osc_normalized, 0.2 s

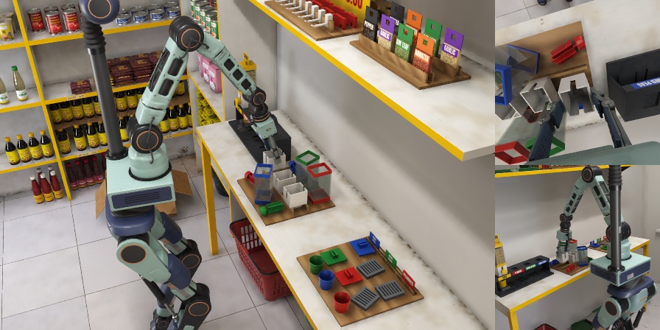R 503 85 122, 26 4 -96, -14 99 0, 57. Base. Camera 46 -1568 1226, 17 81 -56, 97 -23 -3

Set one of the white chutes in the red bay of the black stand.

[0.009, 0.125, 0.181, 0.000, 0.000, 0.000, 0.26, 0.002, 0.000, 0.000]
